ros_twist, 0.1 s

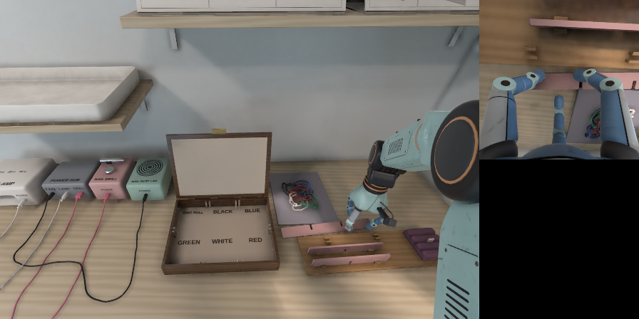R 436 -219 810, -3 0 -100, 52 85 -1, 52, tips 0 -34 146, 30 17 147, -30 17 147. Base. Head -8 39. Camera 68 198 1407, 76 -11 -64, -14 -99 0

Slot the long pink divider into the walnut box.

twist: {linear: {x: 0.012, y: -0.004, z: -0.040}, angular: {x: 0.00, y: 0.00, z: 0.00}}
gripper: {position: 0.052}
thumb: {thumb_x: 0.000, thumb_y: 0.000, thumb_z: 0.000}
index: {index_x: 0.000, index_y: 0.000, index_z: 0.000}
middle: {middle_x: 0.000, middle_y: 0.000, middle_z: 0.000}
cmd_vel: {linear: {x: 0.000, y: 0.000}, angular: {z: 0.00}}
head: {pan: 0.00, tilt: 0.00}
